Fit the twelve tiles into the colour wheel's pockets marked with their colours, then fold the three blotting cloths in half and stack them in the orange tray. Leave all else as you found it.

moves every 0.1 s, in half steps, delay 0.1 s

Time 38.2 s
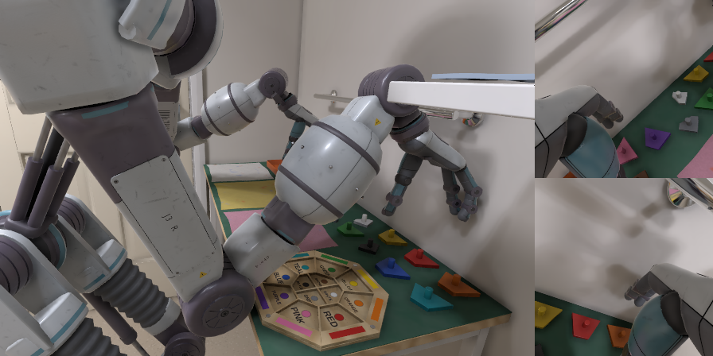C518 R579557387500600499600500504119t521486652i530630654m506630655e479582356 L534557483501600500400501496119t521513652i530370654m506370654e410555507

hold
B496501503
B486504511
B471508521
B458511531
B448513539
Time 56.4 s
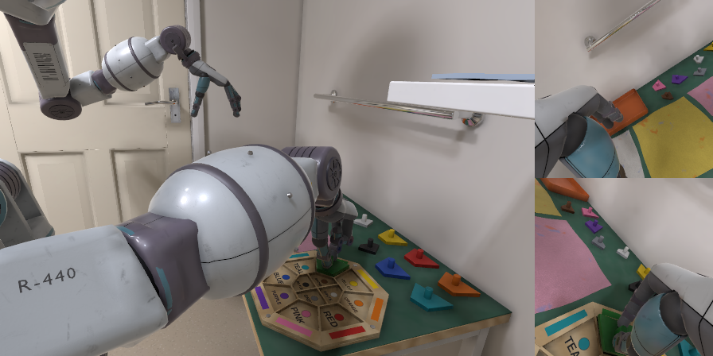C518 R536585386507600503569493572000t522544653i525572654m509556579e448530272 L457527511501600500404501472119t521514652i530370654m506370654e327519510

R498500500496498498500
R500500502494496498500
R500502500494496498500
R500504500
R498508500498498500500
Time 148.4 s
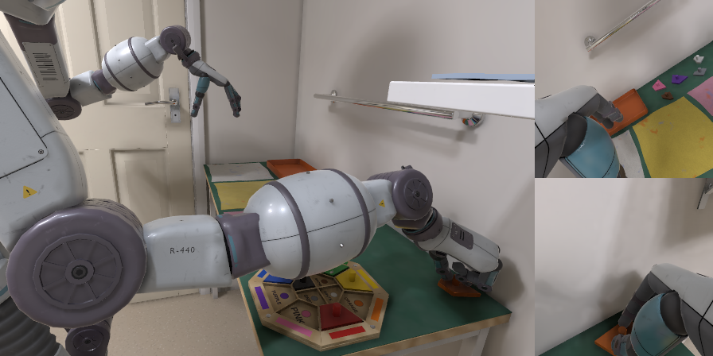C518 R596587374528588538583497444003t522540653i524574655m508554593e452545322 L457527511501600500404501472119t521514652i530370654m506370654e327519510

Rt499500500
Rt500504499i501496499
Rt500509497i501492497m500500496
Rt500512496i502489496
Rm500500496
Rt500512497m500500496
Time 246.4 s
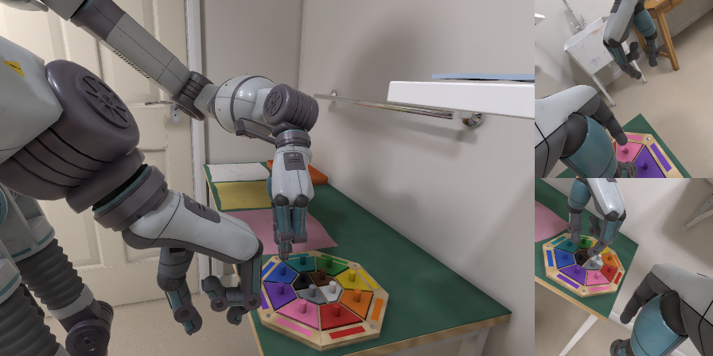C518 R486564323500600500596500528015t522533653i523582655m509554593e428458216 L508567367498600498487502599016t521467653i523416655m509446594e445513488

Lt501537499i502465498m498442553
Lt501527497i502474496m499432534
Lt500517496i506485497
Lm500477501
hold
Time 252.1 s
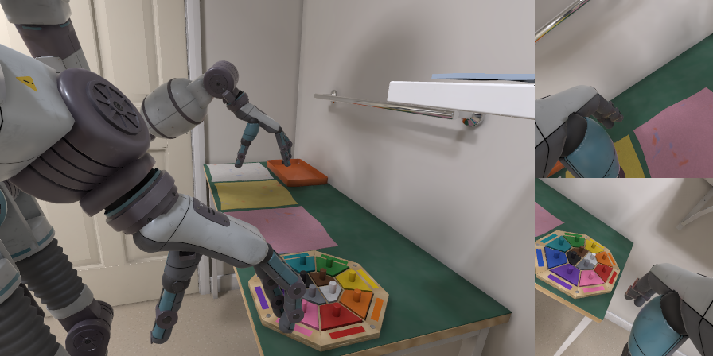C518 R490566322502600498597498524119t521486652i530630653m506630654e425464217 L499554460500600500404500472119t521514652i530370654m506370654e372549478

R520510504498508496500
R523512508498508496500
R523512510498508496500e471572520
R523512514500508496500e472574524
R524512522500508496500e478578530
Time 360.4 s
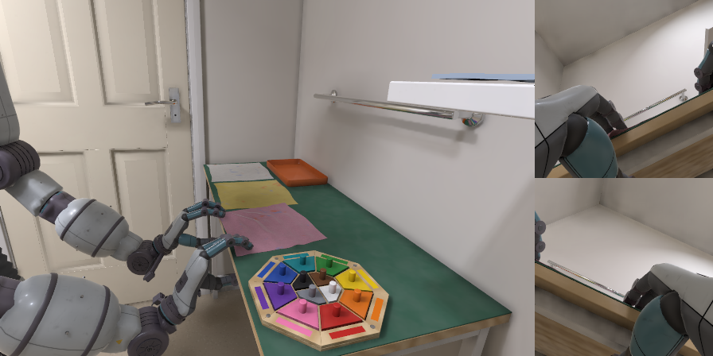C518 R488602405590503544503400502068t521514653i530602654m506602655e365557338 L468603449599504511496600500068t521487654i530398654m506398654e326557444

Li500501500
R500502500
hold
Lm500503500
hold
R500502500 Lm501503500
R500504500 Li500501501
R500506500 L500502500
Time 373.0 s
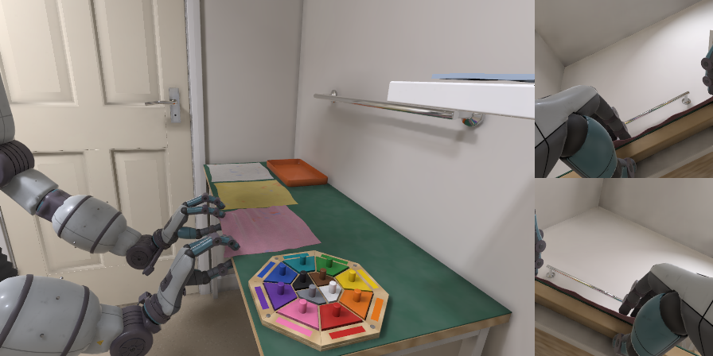C518 R480599403590503544503400502032t522543653i530593654m506596654e355558333 L468598449599503511497600499030t522461653i530419656m506402654e322557444

Rt501508498i500499500m500499500
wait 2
Rt500505499i500499500m500498500 L500502500t500495499i500507498m500502500
Rt500495500i500497500m500495500 L500504500502500502500t500502500i500501499m500506500
Rt500487500i500495500m500493500 L500506498t500508500i500495499m500509500
R500498500t500486500 L500506498t500510500i500494499m500508500
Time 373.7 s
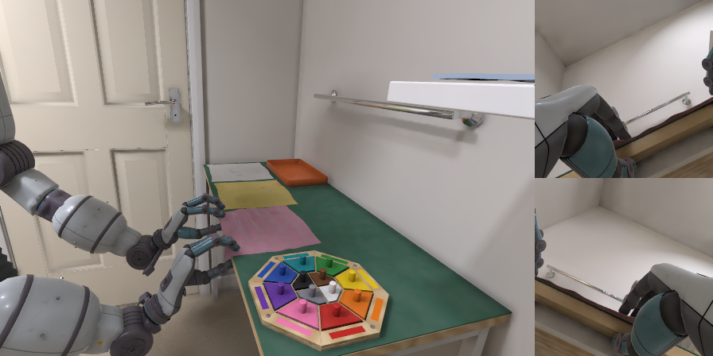C518 R480599403590503544503400502030t522542653i530592654m506593654e355558333 L468598449599503511497600499030t522461653i530419655m506404654e322557445

Rt500489500 L500506500500500502500i500495499
R500502500
R500502500502500500500t500499500 L500502500
Rm500499501 L500502500
Li500501500m500501500
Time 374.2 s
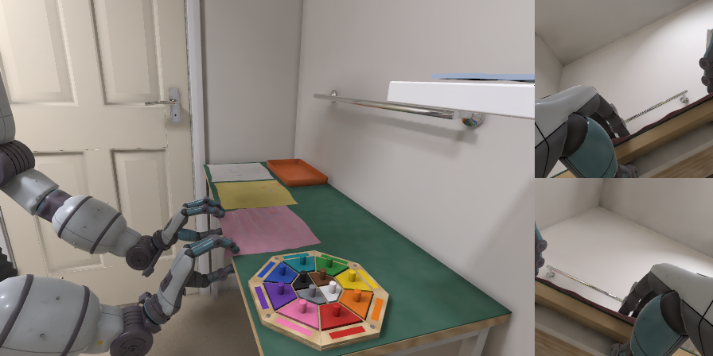C518 R480599403590503544503400501039t521528653i530588654m506588654e355558334 L467599449599504511496600500039t522471653i530412654m506412654e323557445

hold
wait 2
R500502500 L502502500m500502500
L502504500
R502504500 L502504500
Lt500500501i499502501
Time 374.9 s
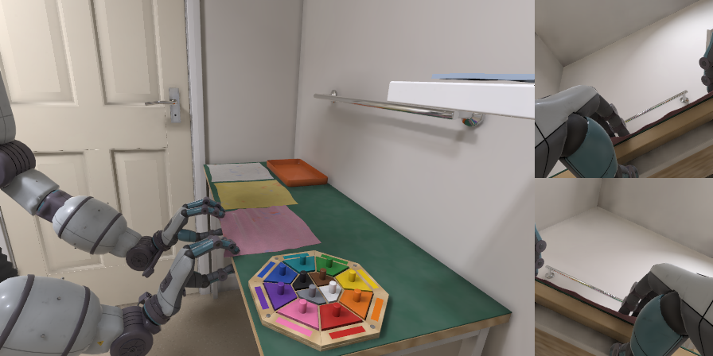C518 R480600403590503544503400501038t522529653i530588654m506587655e355558334 L467599449599504511496600500039t522471653i530412654m506411655e323557445

R502504502 Lm500503500
Ri500499500 L502504500
L502504500500500502500
R500502500m500498499 L500504500i500503499m500504499
R498504500i500498500 L498504500
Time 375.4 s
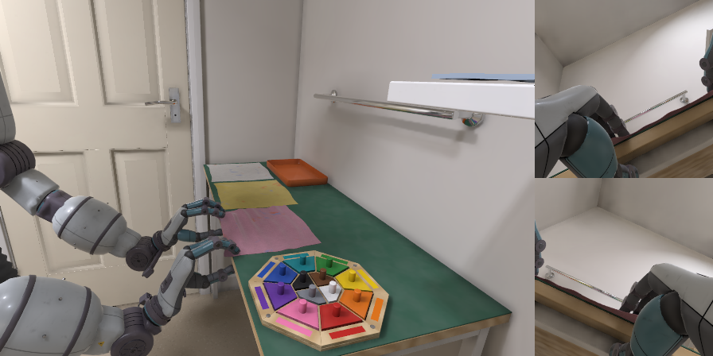C518 R480600403590503544503400501039t522529653i530588655m506589655e356558334 L467599449599504511496600500040t522471654i529412656m506411655e323557444

R496504498 L496506498m500505499
R492504499i500497500m500497499 L494506498
R492504499m500496499 L492506497m500506498
R492504499i500495500 L492504497i501505499
R492504497i500495499m500495498 L490506497m500507497
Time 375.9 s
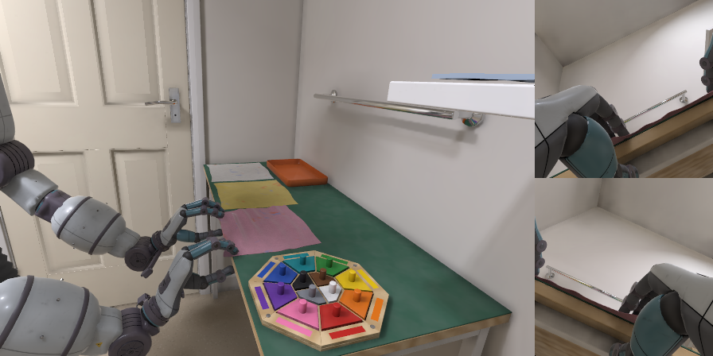C518 R479600403590503544503400501041t522529653i530590655m506590655e355558334 L467600448599504511496600500041t522471654i529411655m505410656e322557444

R492504497i500494499m500494498 L490506497m501508497
R492506497m500493498 L490508497i500506498
R492506499i500494499 L490508497m501509497
R492506499m500492498 L490508497m500510496
R492508497i499495498 L492508497
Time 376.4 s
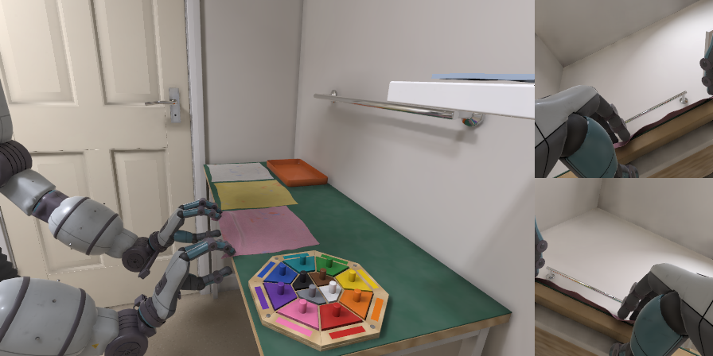C518 R477601402590503544503400501039t522529653i530586655m505590655e354558334 L465600448599504511496600500039t522471654i530414654m506409656e321557444

R494508496i500499499m501491497 L494506498i499500500m500511496
R496506498i500503500m501491497 L496508500i500497501
R498506500i500504501 L496508500
R498508500 Li500497501m501509497
R496508500 L498508498
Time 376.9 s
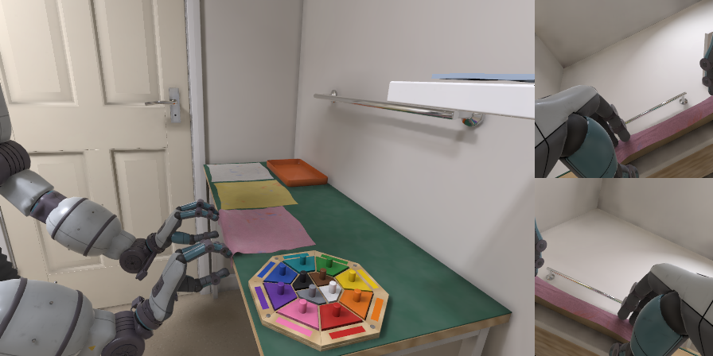C518 R476602402590502544502400501038t522529653i530586654m506588655e353558333 L463601448599504511496600501038t522471654i530414654m506412654e320557444

Lm501510497
Rm500491497 L498506498
Rm500490497 Lm500511497
hold
Lm500505499
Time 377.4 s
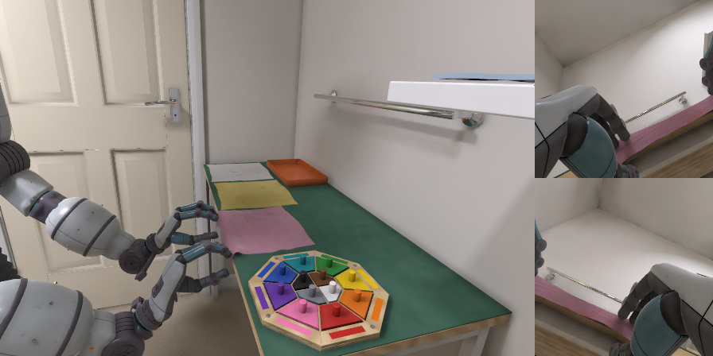C518 R476602402590502544502400501039t522529653i530587654m506589655e354558333 L463602447599504511496600500035t522471654i530413655m506419652e320557444

Rm500489496 Lm500494502
Rm500489496 Lm500492503
Rm500489496
Rm501488496 Lm500497501
hold
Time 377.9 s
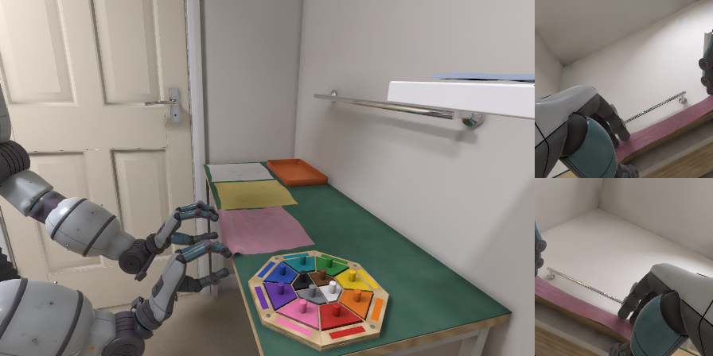C518 R476602402590502544502400501038t522529653i530587654m506589655e354558333 L463602447599504511496600500038t522471654i530413655m506414655e320557444

Rt500498500i500502500m501490496
R498504500t500496500i500505500m500493496 L500500500t500503500i500497500m500496500
R498502500i500504500 L500498500t500504500i500496500m500495500
R498498498m500494497 L500494502
R496496498498500502500 L500492502
R498492498m501496498 L500490500
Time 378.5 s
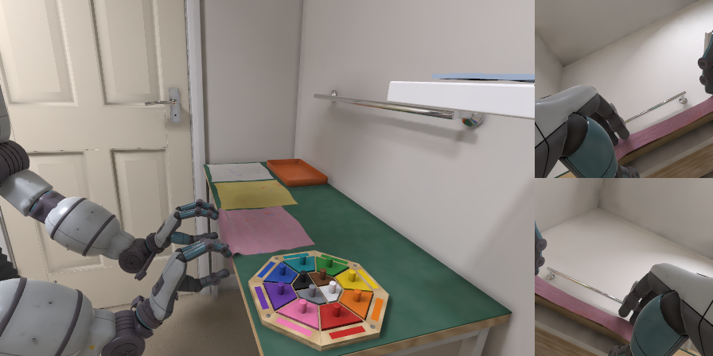C518 R476601402590503544503400501043t521525653i530591654m506585652e353558333 L463601448599504511496600500046t521475654i530409655m506409655e319557444

R500490498m500505502 L498490500
R500490498m500507503 L498492500498500498500
R498496498500500502500m500507502 L498496500
R500496500m500504501
hold
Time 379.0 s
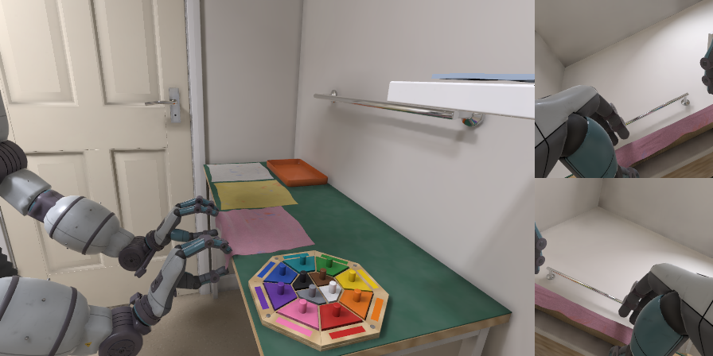C518 R476599402590504544504400502045t521525653i530591654m506590654e350557331 L463598448599504511496600499046t521475654i530409655m506408655e318557444

hold
hold
hold
hold
R498502500
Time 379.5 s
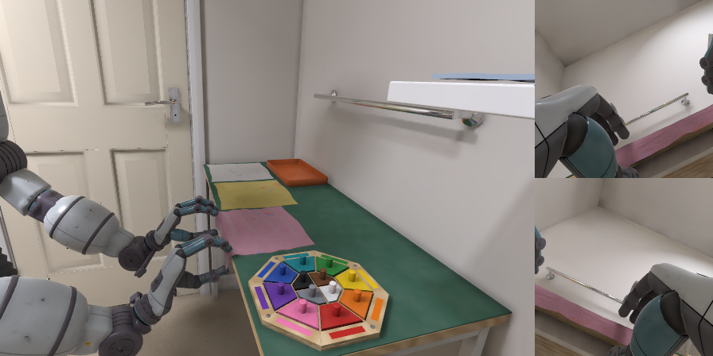C518 R476599402590504544504400502046t521525653i530591654m506591654e350557331 L463598448599504511496600499046t521475654i530409655m506408655e318557444

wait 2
R500502498
L500500500
R500502500t500497500i500503500m500503500 Lt500501500i500499500m500499500
R500502502t500493500i500507500m500506500 L500502500t500505500i500495500m500496500
R502504502t500491500i500509500m500508500 L502506502t500508500i500492500m500492500
R506508502i500506500 L506508502t500508500i500492500
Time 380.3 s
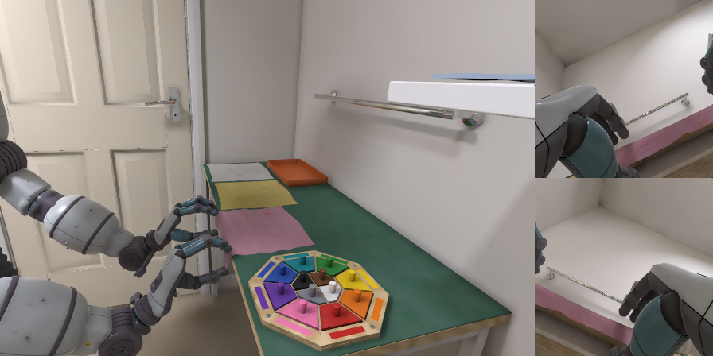C518 R476599402590504544504400502051t521522653i530594654m506594654e350557331 L463599448599504511496600499049t521476654i530407655m506407655e318557444

R510508503500500498500 L510508503502500500500m500495500
R514506505 L516506505i500498500
R518502505 L519502507
R518502505 L518500505
R518502505 L516502505
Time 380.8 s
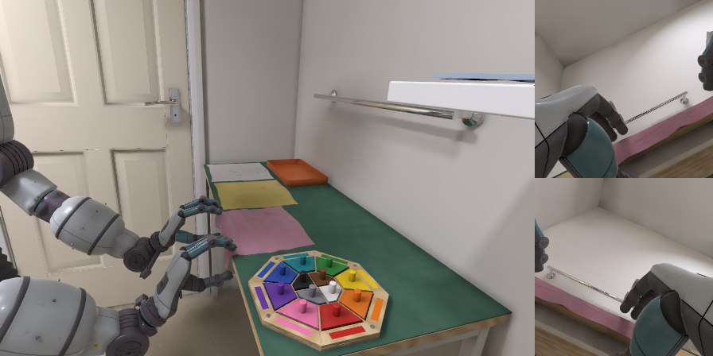C518 R479600403590503544503400502064t521516653i530600654m506600654e355558333 L466600449599503511497600500064t521484654i530400655m506400655e322557444

R519500507 L518502505
R518502505 L519502507
R512510503 L512508503
R506510502 L506512502
R502508502 L502508500
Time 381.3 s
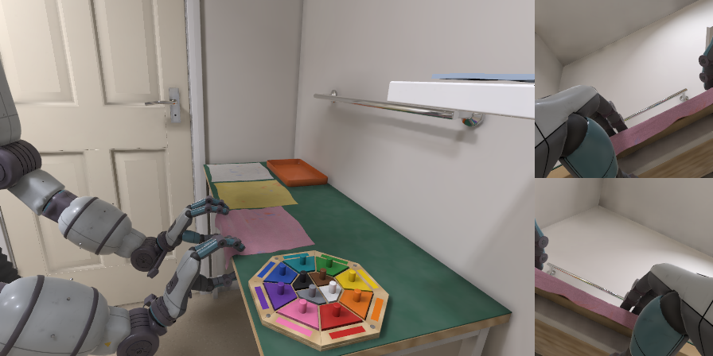C518 R483601404590503544503400502064t521516653i530600654m506600654e360558335 L470601450599503511496600500064t521484654i530400655m506400655e327557445

R500506500 L500504500
L500502500
hold
hold
hold
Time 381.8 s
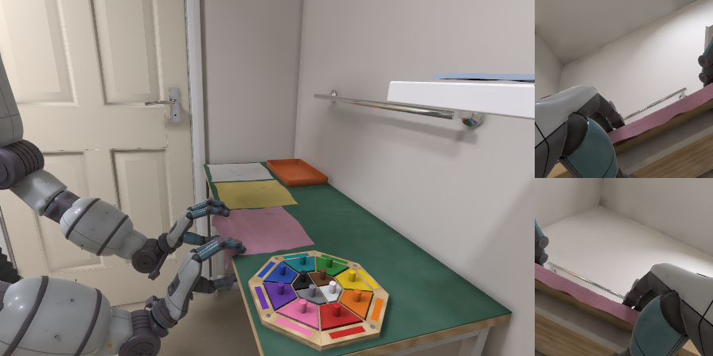C518 R484603404590503544503400502064t521516653i530600654m506600654e361558336 L471602450599503511497600500064t521484654i530400655m506400655e329557445

hold
L500502500
R500502500 L500504500
R500506500 L500506500
R500506500 L500506500
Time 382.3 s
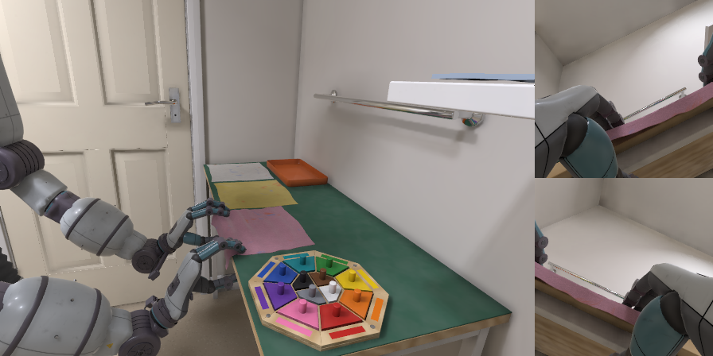C518 R484603404590503544503400502064t521516653i530600654m506600654e361558336 L471602450599503511497600500064t521484654i530400655m506399655e329557445

R500506500 L500508500i500501500
R500506500 Lm500502500
L500506500i500503500
R498504500m500497500 L498504500i500504500m500504499
R496502498i500497500 L496504498i500505500m500505499
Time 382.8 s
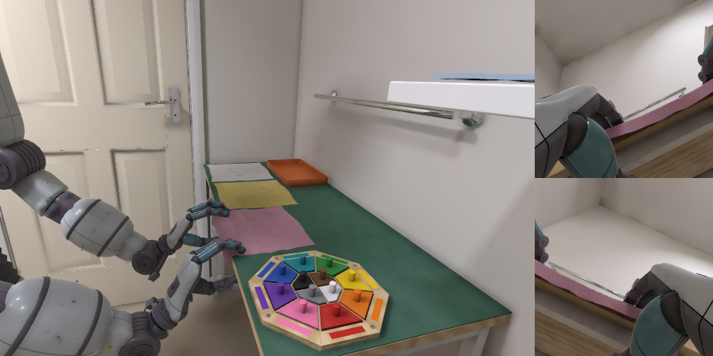C518 R484604404590503544503400502066t521516653i530602655m506603655e362557337 L471603450599503511497600500067t521484654i530397655m506396655e330557445

R490502499i500496500m500495499 L492504497m500506499
R486504497 L486504495i500506500
R486504495i500495500m500494499 L482504495i500507500m500507499
R486502495 L482504495i500507499m500508498
R484502495i500494500m500493499 L484504495i500508499
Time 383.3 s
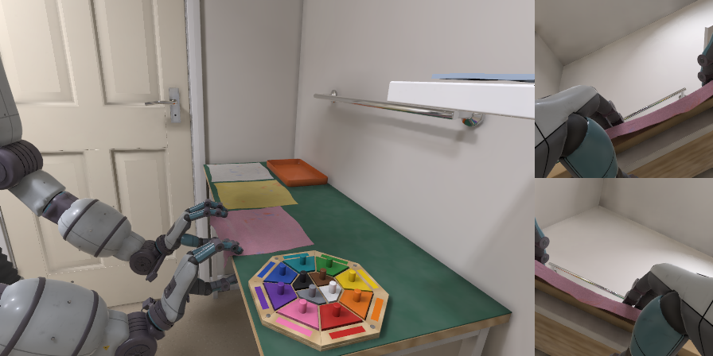C518 R482604403590503544503400502067t521515653i530603655m506603655e360558336 L469603449599504511496600500067t521484654i530397655m506396655e328557445

R486504495i500493500 L486504495i500508499m500509498
R488504497m500493499 L488504497i500508499
Ri500492499m500492498 Li500509499m501509498
L492506499m501509498
R494504498i500492499m500492498 Lm501509498
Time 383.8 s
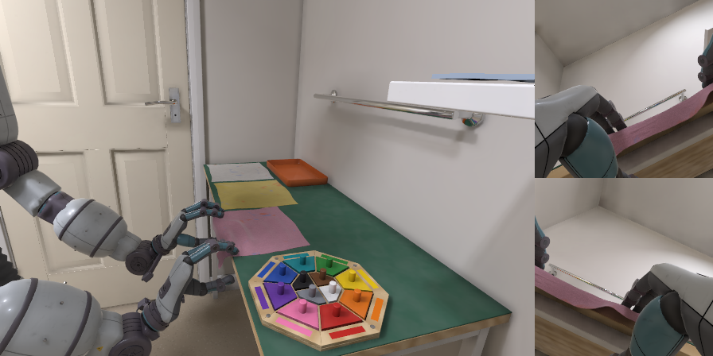C518 R479604403590504544503400502067t521515653i530603655m506602655e357558335 L467603449599504511496600500066t521484654i530398654m505398655e325557444

Ri500492499
Ri500492499m500492498 Li500509500m500510498
Ri500491499
hold
Rm500492499 Lm500510498
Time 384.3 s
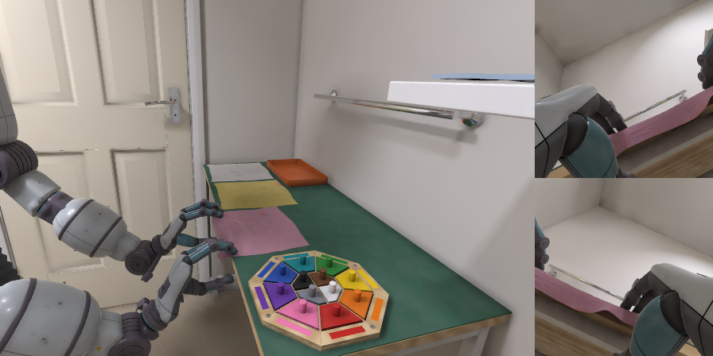C518 R479603403590503544503400502065t521515653i530601654m505601654e357558335 L466603449599503511497600500065t521484654i530399655m506399654e325558444

hold
Ri500491500m501492499 Lm501510498
hold
Li500509499m501510498
hold
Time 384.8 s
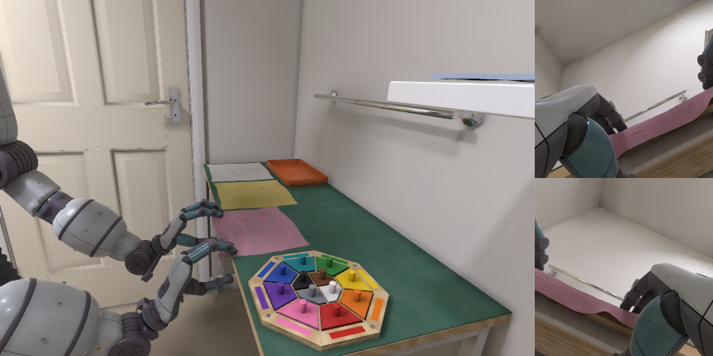C518 R479603403590503544503400501064t521515653i530600655m506600655e357558335 L466603449599503511497600500065t521484654i530400655m506399654e325558444

Li499509499m500511498
hold
hold
R500504498 L496506500
R502502500m500493498 L498504500i500508499
R504496500 L500498502
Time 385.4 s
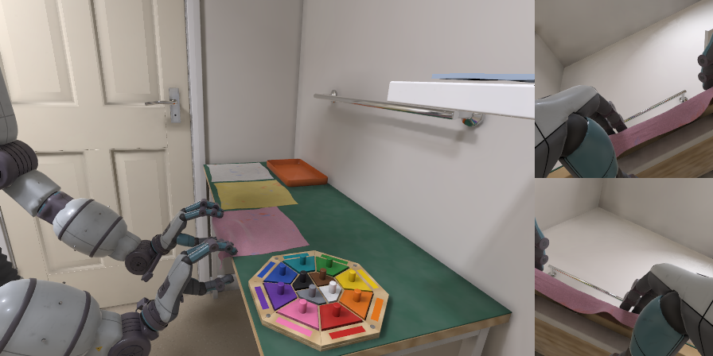C518 R479603403590503544503400501064t521515653i530599655m506600655e357558335 L466602449599503511497600500064t521484654i529401655m505400655e325558444

R506490502i499494499 L502492502m501508498
R508484501 L502488502i500505500
R506482502i499499500m500499500 L500484502i500502500m501503499
R500480500i500504500m500504501 L496482500i500497501m500500499
R494482498i500506501m500506502 L492484499i500494501m500494502
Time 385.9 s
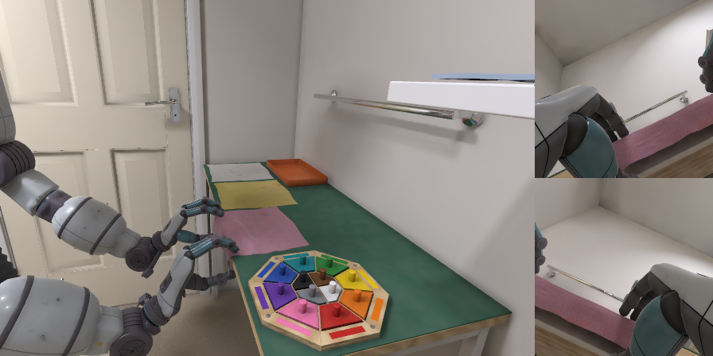C518 R480599403590503544503400502057t521516653i529593654m506594653e355558333 L467599449599504511496600500056t521484654i530407654m506408653e322558444

R490486495i501506500 L486488497i500494501m499492502
R483490493m500503500 L484492495i500496500
R482492495 L482494495
R484492495m500501500 L484492495
R486496495 L486496495
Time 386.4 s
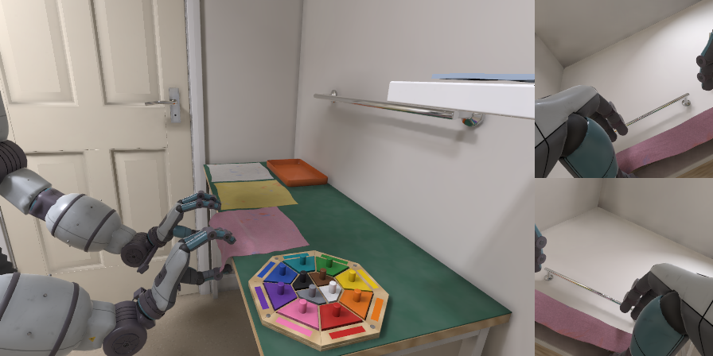C518 R478595402590504544503400502064t521516653i530600654m506600654e350557331 L464595448599504511496600500063t521484654i530401655m506400654e317557444

L492498497
R496502500
hold
hold
hold
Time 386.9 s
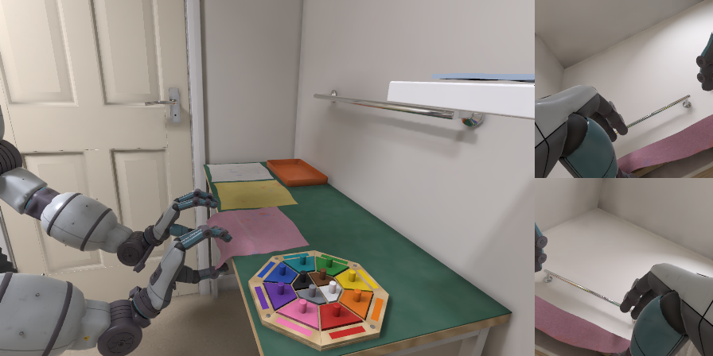C518 R476594402590503544503400502064t521516653i530600654m506600655e348557330 L462594448599503511497600500063t521484654i530400655m506400654e314557444

hold
hold
L498504500
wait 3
Rt500504501i500497501m500496500 Lt500495500i500504500m500504500
Rt500505501i500495501m500495500 Lt500494500i500505500m500505500
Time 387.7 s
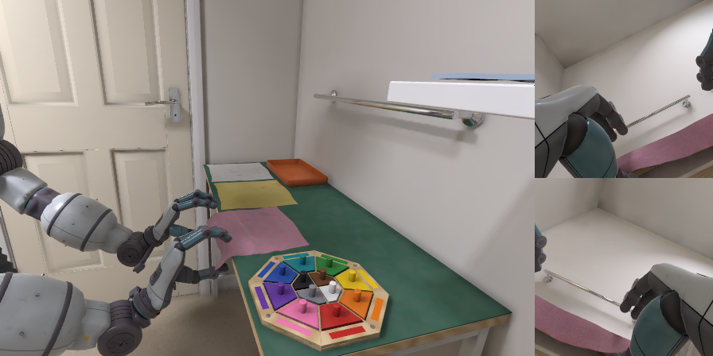C518 R476594402590503544503400502064t521516653i530600654m506600655e348557330 L462595448599503511497600500063t521484654i530400655m506400654e315557444

Rt500505500i500495500m500495500 Li500505500m500505500
Rt500504500i500494500m500495500 Lt500495500i500505500m500505500
Rt500504500i500494500m500495500 Lt500496500i500506500m500505500
Rt500504500i500495500m500495500 Lt500496500i500506500m500505500
Rt500504500i500494500m500495500 Lt500496500i500506500m500505500
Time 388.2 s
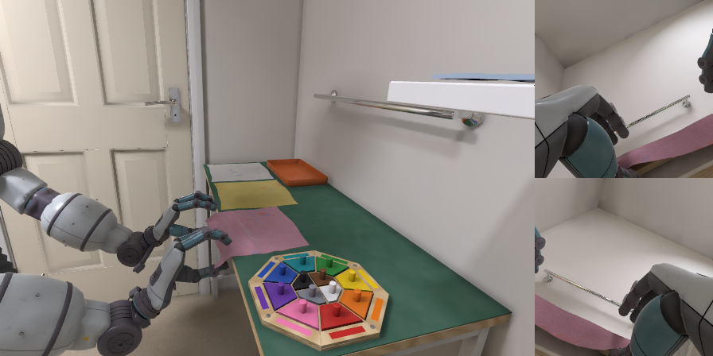C518 R476595402590503544503400502050t522522653i530592655m506593655e348557330 L462595448599503511497600500048t521477654i530408655m506408654e314557444

Rt500504500i500494500m500495500 Lt500495500i500506500m500505500
R500500500t500504500i500494500m500495500 Lt500495500i500506500m500505500
Rt500504500i500494500m500495500 Lt500495500i500506500m500505500
Rt500505500i500494500m500495500 Lt500495500i500506500m500505500
Rt500505500i500494500m500495500 Lt500494500i500506500m500505500
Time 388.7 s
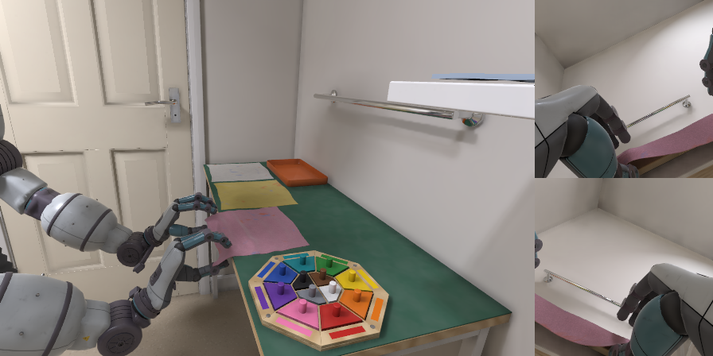C518 R476594402590503544503400502036t522528653i530583655m506585655e348557330 L462595448599503511496600500033t522470654i529417655m506416654e314557444

Rt500505500i500494500m500495500 Lt500494500i500506500m500505500
Rt500505500i500494500m500495500 Lt500494500i500506500m500505500
Rt499505500i500494500m500495500 Lt500494500i500506500m500505500
Rt499505500i500494500m500495500 Lt499494500i500506500m500505500
Rt500505500i500494500m500495500 Lt499494500i500507500m500505500
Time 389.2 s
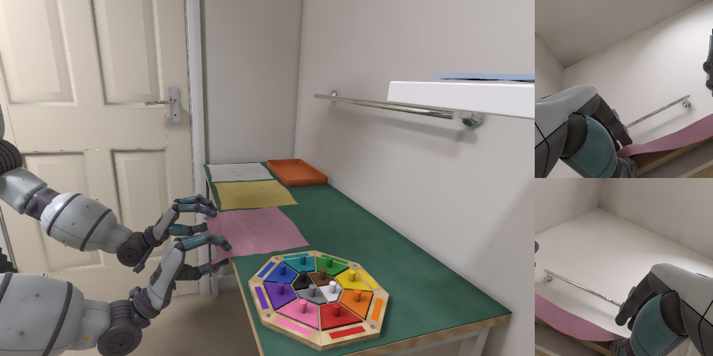C518 R476594402590503544503400502020t522535654i530574655m506577655e348557330 L462595448599503511496600500016t522462654i529427655m506423655e314557444

Rt500506500i500493500m500495500 Lt500494500i500507500m500505500
Rt500506500i500493500m500495500 Lt500494500i500507500m500505500
Rt500506500i500493499m500495500 Lt500494500i500507499m500505500
Rt500506500i500494499m500495500 Lt500494500m500505500
Rt500506500m500494500 Lt500493499m500505500
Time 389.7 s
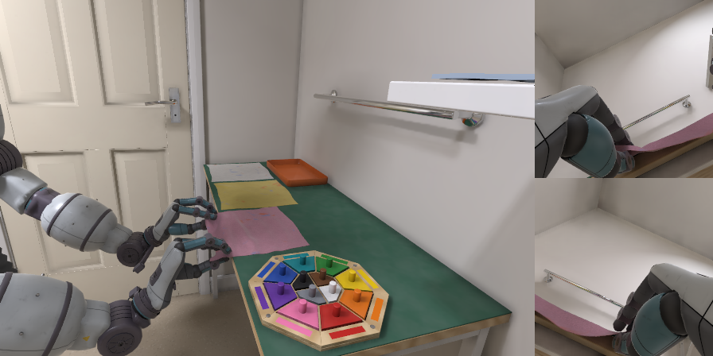C518 R476595402590503544503400502003t521543654i530564655m506569655e348557330 L462595448599504511496600500000t521454654i530435655m506431655e314557444

Rt500507499m500494499 Lt500493499m500506500
Rt500508499m500494499 Lt500496499m500506500
Rt500508498i499493498m500498499 Lt501486495i500510496m500503498
Rt501518494i499486495m500495497 Lt503476491i499516493m501505496
Rt502528489i498480492m501492496 Lt504468487i499521491m501507495
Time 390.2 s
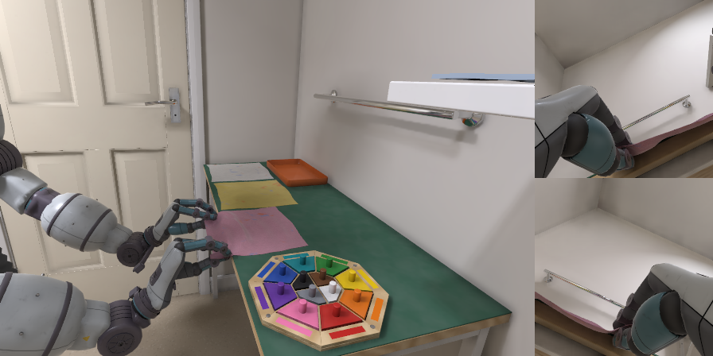C518 R476595402590503544503400502000t522546655i530565656m506563655e348557330 L462595448599503511496600500000t521452655i530436655m506438655e314557444

Rt503531488i498480491m501491496
L500500500498500500500t504470488
R502500500t505529488i501479491 L502500500
Li503522491
R502502500 L502498500
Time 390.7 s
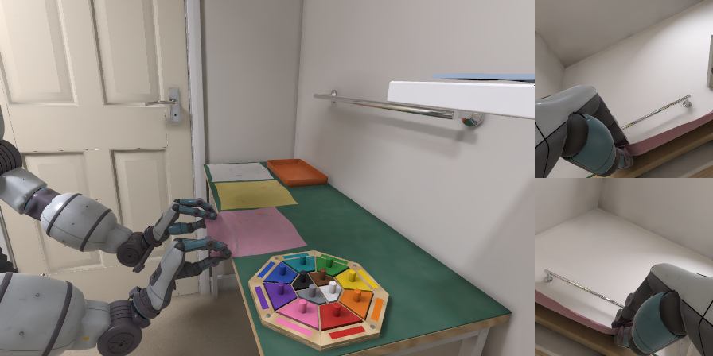C518 R476594402590503544503400502000t520549654i532563655m506562655e348557330 L462595448599504511496600499000t519450654i525435655m506437654e315557444

R502502500
Rt506527489
R502500500
hold
hold
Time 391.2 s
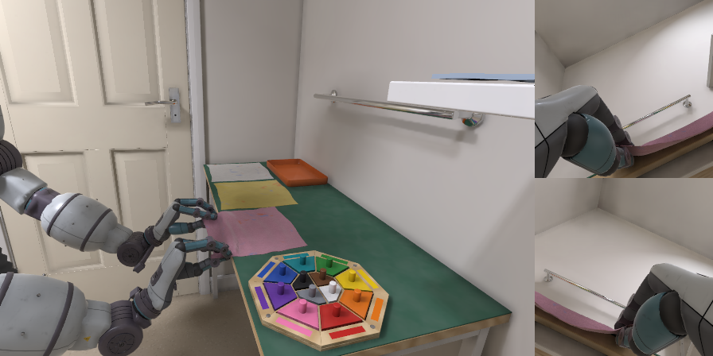C518 R476595402590503544503400502000t518550653i528564655m506562654e348557330 L462595448599504511496600499000t521450654i530436655m506438654e315557443

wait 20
L502500502
hold
hold
L500498500
hold
L500500500
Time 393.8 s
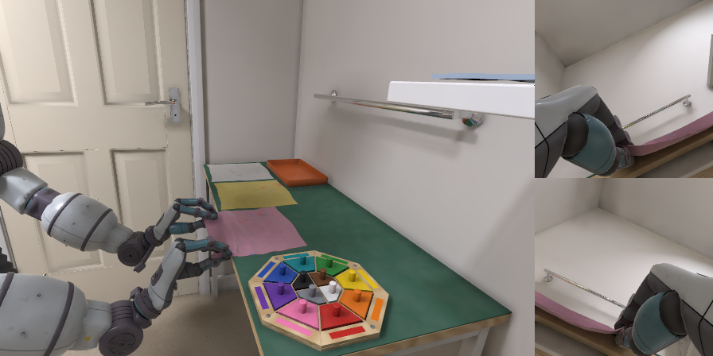C518 R476595402590503544503400502000t518550653i528564655m506562654e348557330 L462594448599504511496600499000t521450654i530436655m506438654e315557444

hold
R500496500500500502500 L502496500
R500490500 L502490500500500502500
R500480500498498502500 L500480500
R500472500498498504500 L500472500500502504500
R500462500498498506500 L502462500498502506500
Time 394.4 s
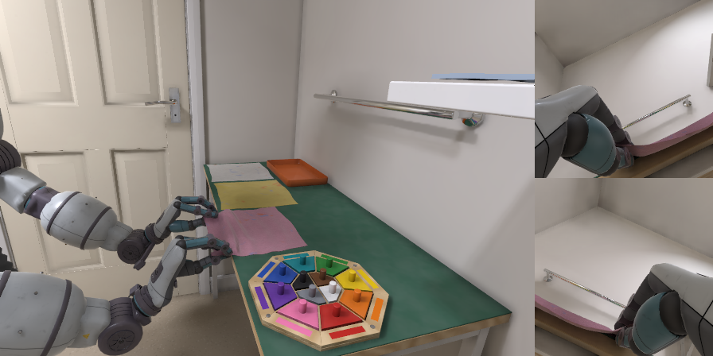C518 R476592402589505545504400502000t518550653i528564655m506562654e347557329 L463592448599505511495600499000t521450654i530436655m506438654e313557444

R502452500498496506500 L502452502499504508500
R508444501497496508500 L506444504499504510500
R512442501495496510500 L512442503499504512500
R516440505493496513500 L518440505499502514500
R520442504491498515500 L521442506499502516500
